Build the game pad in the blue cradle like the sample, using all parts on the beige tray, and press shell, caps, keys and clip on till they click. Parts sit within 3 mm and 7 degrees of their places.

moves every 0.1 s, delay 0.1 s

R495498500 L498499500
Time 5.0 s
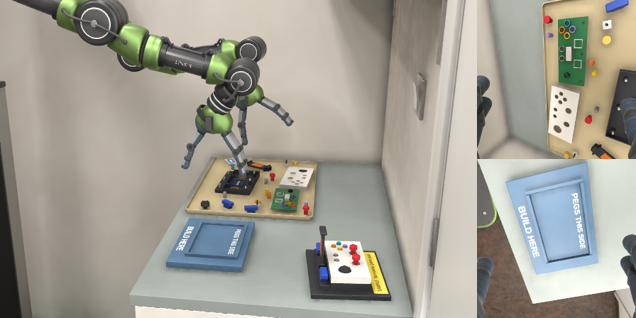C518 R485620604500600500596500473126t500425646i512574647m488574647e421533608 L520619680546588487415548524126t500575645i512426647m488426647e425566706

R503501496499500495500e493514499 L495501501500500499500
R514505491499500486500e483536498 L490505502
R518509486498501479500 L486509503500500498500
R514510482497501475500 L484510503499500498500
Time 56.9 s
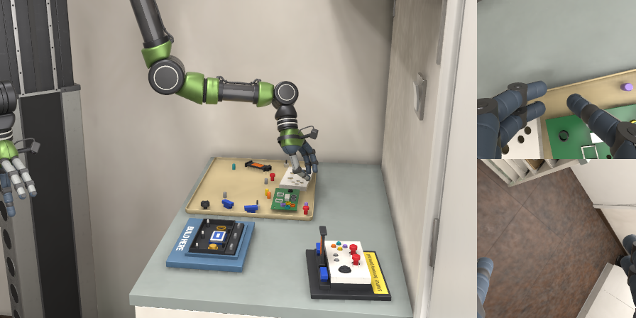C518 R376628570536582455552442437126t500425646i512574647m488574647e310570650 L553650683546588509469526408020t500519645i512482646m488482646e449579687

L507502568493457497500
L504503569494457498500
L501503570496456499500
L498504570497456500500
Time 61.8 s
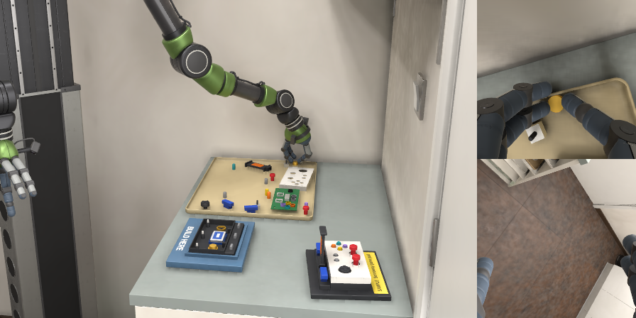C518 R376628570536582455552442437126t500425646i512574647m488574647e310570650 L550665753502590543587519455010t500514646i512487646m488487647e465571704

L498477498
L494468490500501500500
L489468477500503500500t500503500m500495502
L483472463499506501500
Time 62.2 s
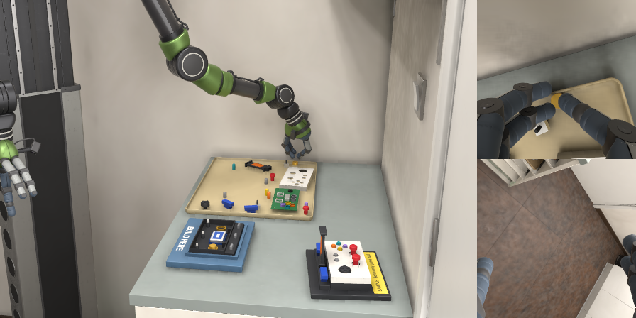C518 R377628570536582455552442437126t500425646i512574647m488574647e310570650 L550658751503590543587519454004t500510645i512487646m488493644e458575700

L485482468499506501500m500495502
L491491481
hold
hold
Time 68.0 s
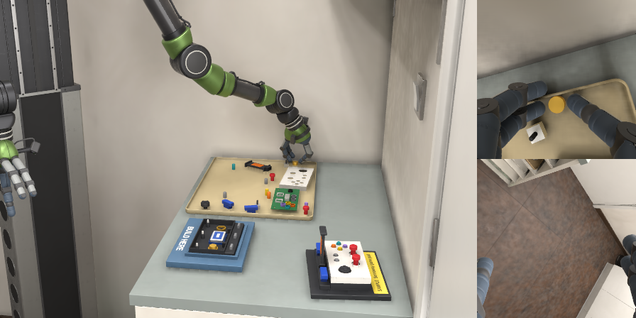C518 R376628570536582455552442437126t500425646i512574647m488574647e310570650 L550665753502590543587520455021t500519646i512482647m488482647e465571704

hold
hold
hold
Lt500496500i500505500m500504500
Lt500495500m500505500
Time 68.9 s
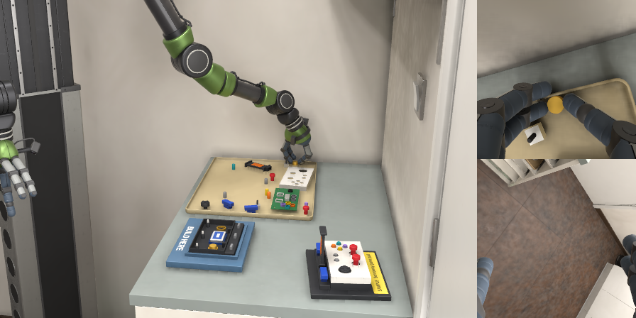C518 R376628570536582455552442437126t500425646i512574647m488574647e310570650 L550666753502590543587520455012t500515645i512487647m488485647e465571704

Lt500498499i500502499m500503499
Lt500499500
Li500499500
hold
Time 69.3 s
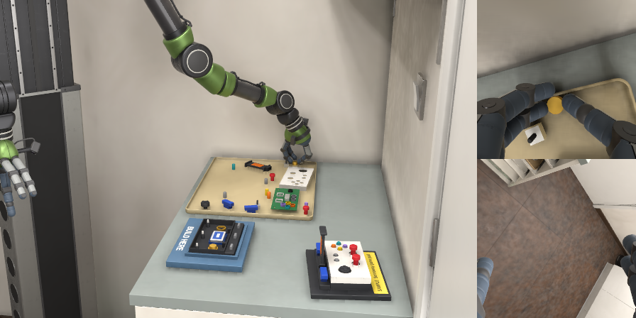C518 R376628570536582455552442437126t500425646i512574647m488574647e310570650 L550666753502590543587520455010t500515645i512490645m488485646e465571704

hold
L499497499
L499493499
L499485498
L498478495
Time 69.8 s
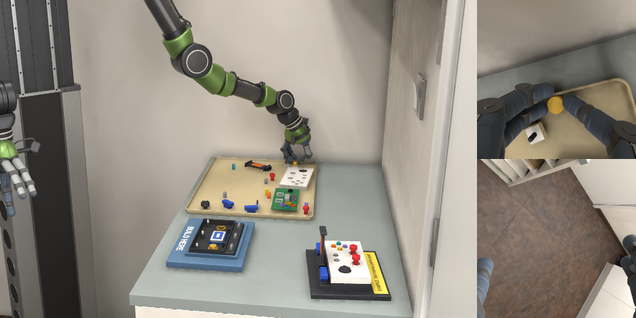C518 R376628570536582455552442437126t500425646i512574647m488574647e310570650 L550665753502590543587520455011t500515645i512489645m488485646e464572703

L494473486500501500500
L489471476500504500500
L482473461499507500500t500498499
L477477449498510501500t500497499i500501500
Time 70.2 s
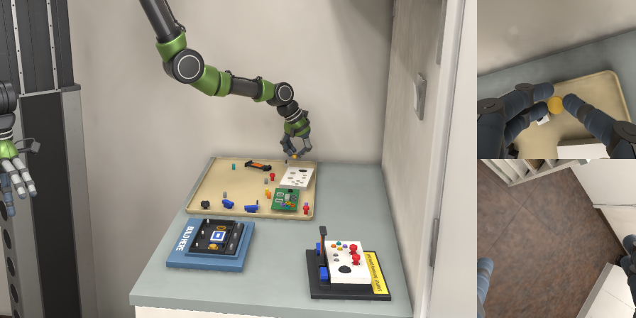C518 R376628570536582455552442437126t500425646i512574647m488574647e310570650 L548656748503590543586520452011t500515645i512489645m488485646e454577697

L473482438497512501500t500496499m500504499
L471485433497513501500t500496499i500502500m500505499
L469489431497513501500t500495498m500506498
L469491430497514502500i500502499
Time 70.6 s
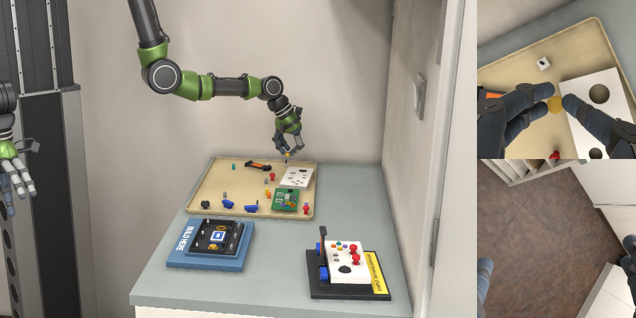C518 R376628570536582455552442437126t500425646i512574647m488574647e310570650 L539650727508591540578519440009t500514645i512490645m488485647e438581688

L469493430497514502500m500507497
L469495430497514502500i500502499m500508497
L469496430496514502500t500496499
L469497430496515502500
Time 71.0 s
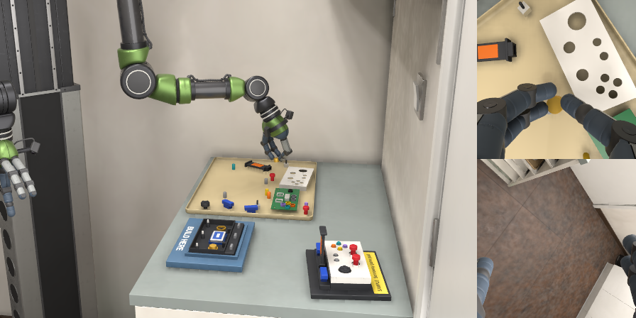C518 R376628570536582455552442437126t500425646i512574647m488574647e310570650 L529647703513593535567518428008t500513644i512492644m488485647e423582684

L470498430496515502500
L469500429497515502500
L470501429497514502500
L470502429497514502500
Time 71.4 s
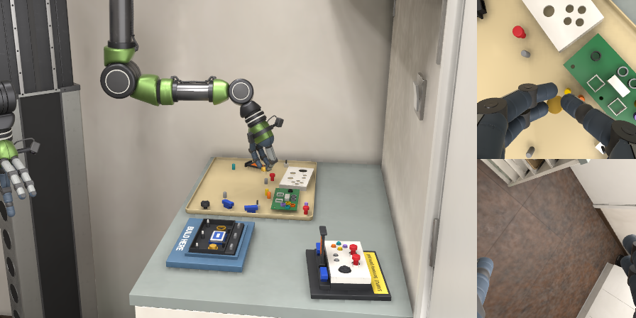C518 R376628570536582455552442437126t500425646i512574647m488574647e310570650 L518647678516594530552517417007t500513644i512492644m488485647e414581686

L470503430497514503500
L470504429497515503500
L470506429497515503500
L470508429497515503500
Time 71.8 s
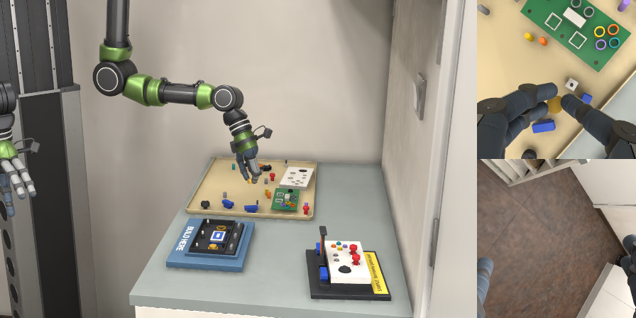C518 R376628570536582455552442437126t500425646i512574647m488574647e310570650 L507647654518595525537517408007t500513644i512492644m488485647e412581691

L471510430497514503500
L471511431497513503500
L473514435497512503500
L476517441497511503500
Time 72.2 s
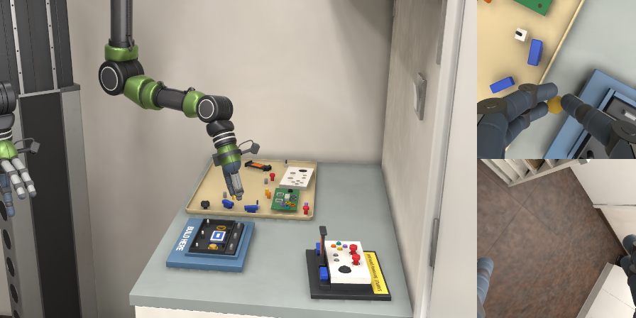C518 R376628570536582455552442437126t500425646i512574647m488574647e310570650 L497651630519596519521515403007t500513644i512492644m488485647e418582691

L481521454498509502500
L486522467498506501500
L492516481
hold
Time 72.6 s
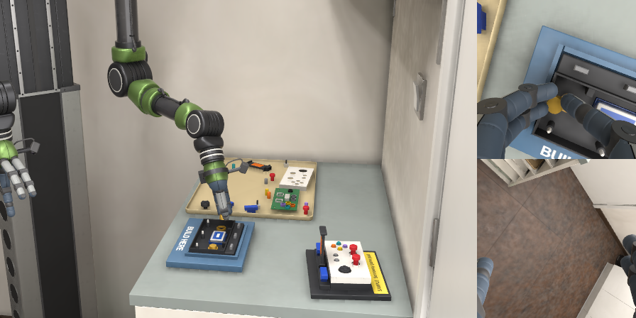C518 R376628570536582455552442437126t500425646i512574647m488574647e310570650 L490658615519597516511514402007t500513644i512492644m488485647e423582687

Lt500498500i500499501m500506498
Lt500500501i500497501m500505498
hold
Lt500499500i500498501
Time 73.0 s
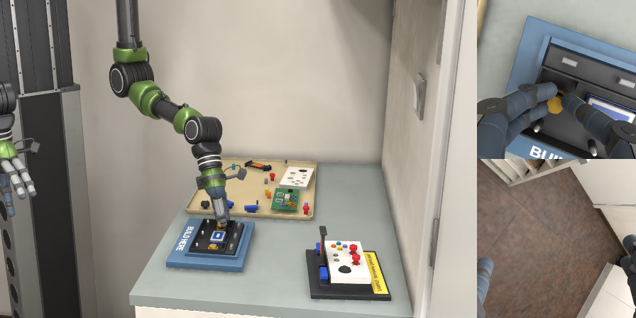C518 R376628570536582455552442437126t500425646i512574647m488574647e310570650 L490659614519597515510514401009t500514646i512491645m488485646e423582687

Lt500497499i500500501m500504499
hold
L500500501
hold
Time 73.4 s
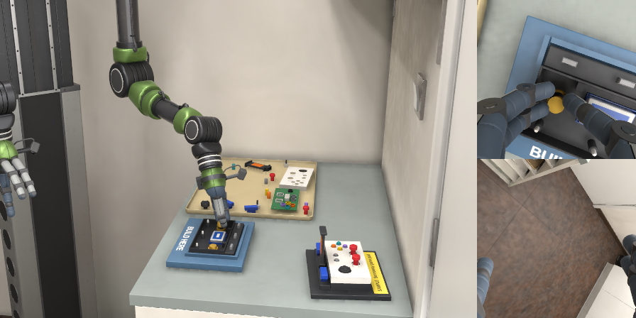C518 R376628570536582455552442437126t500425646i512574647m488574647e310570650 L490659614519597515510513401010t500515646i512490646m488486646e423582687

hold
L501500501498500500500
L501501502497500500500
L501502502497499500500
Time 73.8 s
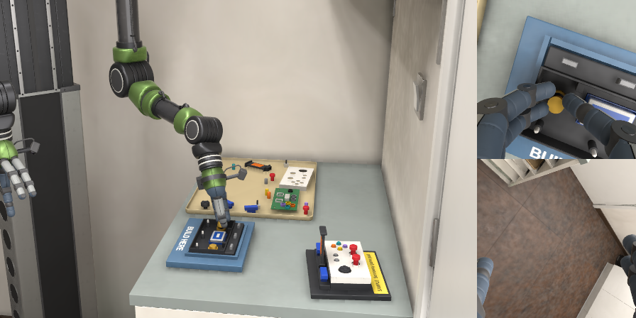C518 R376628570536582455552442437126t500425646i512574647m488574647e310570650 L490659614518597514510512401010t500515646i512490646m488486646e423582687

L500502501
L500502500499500500500
L500502500
hold
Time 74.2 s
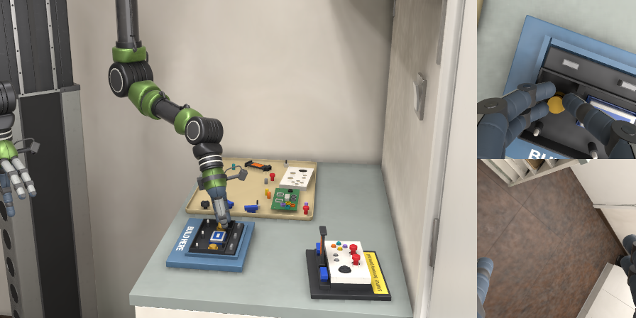C518 R376628570536582455552442437126t500425646i512574647m488574647e310570650 L490660614518598512511510401010t500515646i512490646m488486646e423582687

L501501501500500499500
L499501501503500495500
L497501500505500490500
L495501499507500486500
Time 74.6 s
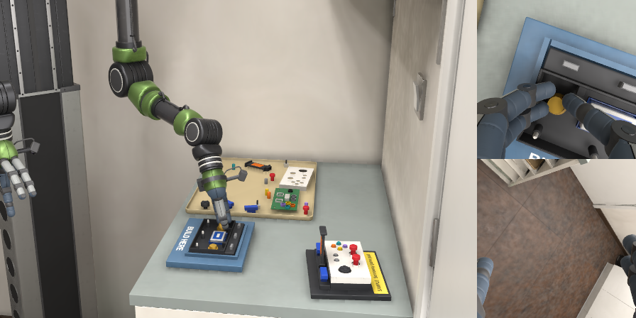C518 R376628570536582455552442437126t500425646i512574647m488574647e310570650 L490661614523596515511512401010t500515646i512490646m488486646e423582688

L496501498507500485500
L497501499505500489500
hold
hold
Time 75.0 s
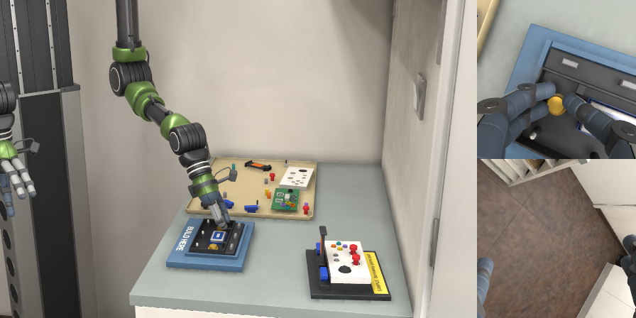C518 R376628570536582455552442437126t500425646i512574647m488574647e310570650 L490661614536591521513517402010t500515646i512490646m488486646e423582689

hold
hold
Lt500498499m500502500
Lt500499500m500501500
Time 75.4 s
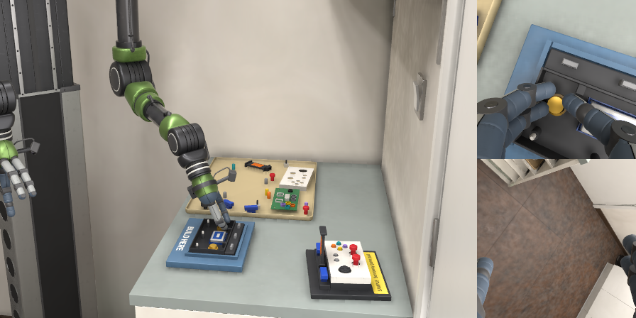C518 R376628570536582455552442437126t500425646i512574647m488574647e310570650 L490661614536591521513517402010t500515646i512490646m488485647e422582689

Lt500502500i500498500m500499500
Lt500504500i500497500m500497499
Lt500505500i500495500m500496499
Li500494500
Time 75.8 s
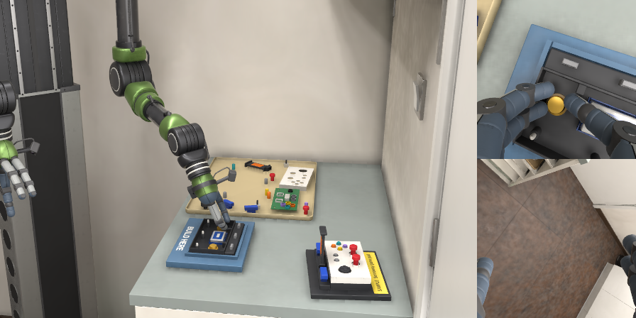C518 R376628570536582455552442437126t500425646i512574647m488574647e310570650 L490661614536591521513517402015t500518646i512488646m488483646e422582689

Lt500502500i500494500m500499500
hold
hold
hold
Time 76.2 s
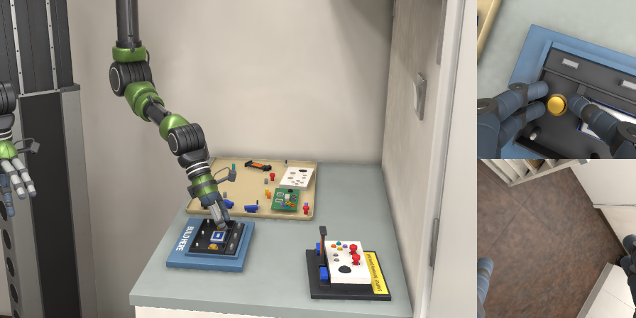C518 R376628570536582455552442437126t500425646i512574647m488574647e310570650 L490661614536591521513517402021t500520646i512482646m488482646e422582689

L499496500
L499491500
L496485498
L494481497
L494485497
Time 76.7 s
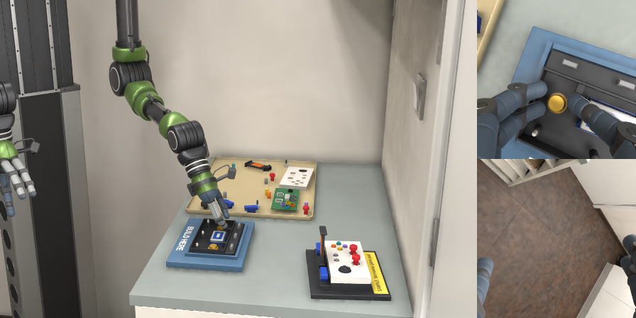C518 R376628570536582455552442437126t500425646i512574647m488574647e310570650 L489658613536591521513517402021t500520646i512482646m488482646e422582690

hold
hold
L499499500
hold
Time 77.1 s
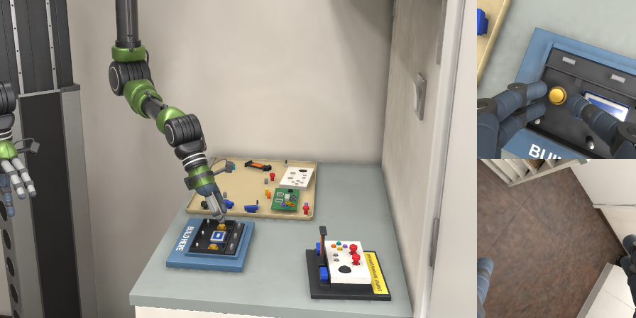C518 R376628570536582455552442437126t500425646i512574647m488574647e310570650 L488655613536591521513517402021t500520646i512482646m488482646e422582690

hold
L509491507506503499500t500508500i500491501m500491501
L520482515512507498500t500517500i500483501m500483501
L536479525520513498500t500524499i500475500m500476500
L546483534526518499500t500525500i500474500m500475500
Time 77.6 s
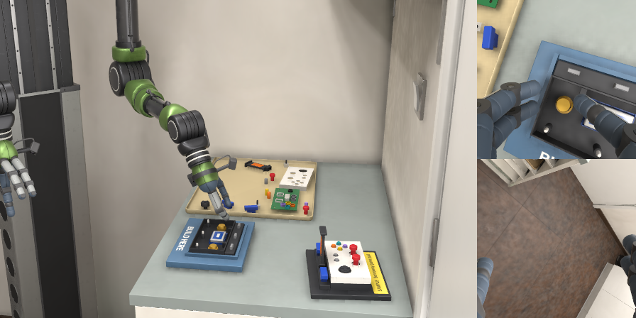C518 R376628570536582455552442437126t500425646i512574647m488574647e310570650 L494650617540587528507528404049t500534646i512468647m488468647e423582688

L554488540531523502500
L556492542532527505500
L556495542530530510500
L553498542527531514500
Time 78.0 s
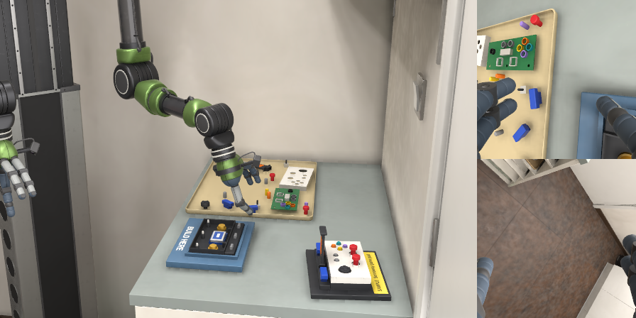C518 R376628570536582455552442437126t500425646i512574647m488574647e310570650 L513647631548576545478559423083t500551646i512450647m488451647e430582680

L549500542523533518500
L544503541520533521500
L538506540515534524500
L532508539510534526500
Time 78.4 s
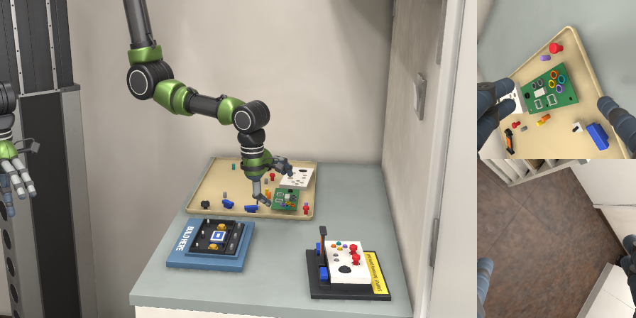C518 R376628570536582455552442437126t500425646i512574647m488574647e310570650 L529648645548575545439565456084t500551646i512450647m488451647e442580674

L524509538504533529500
L518509536499532530500
L511509534493530531500
L505509533489528530500
